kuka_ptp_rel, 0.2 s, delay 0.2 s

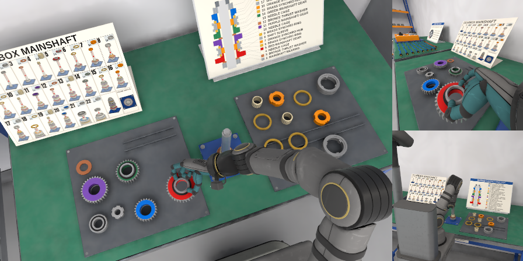R joints 39 34 42 125 68 33 -80, 414 170 81, -33 60 -73, 87 48 0, 24, tips 13 14 92, 13 64 92, 5 38 53. Torso joints 508. Base. Camera 151 165 983, 41 -9 -91, -31 -95 -5

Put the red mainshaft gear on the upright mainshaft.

PTP_REL {A1 2.53, A2 -8.80, A3 -0.38, A4 -1.21, A5 -1.13, A6 6.25, A7 8.10}
GRIP(9.1)
